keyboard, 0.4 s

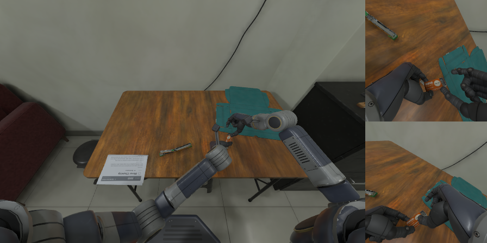R 237 522 411, -30 95 0, -18 -6 98, 27, tips 15 18 125, 15 76 126, 6 43 74, -10 40 66, -21 39 60. L 220 568 363, 81 40 43, 58 -67 -47, 13, tips 16 -27 124, 15 -65 125, 7 -45 62, -11 -43 56, -22 -42 51. Base. Head 0 48. Camera 641, 0 74 67, 100 0 0

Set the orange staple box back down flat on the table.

R> a16 f16 w23 k3 q1 j3 x1 L> a22 r3 w26 i9 e5 j10 x13
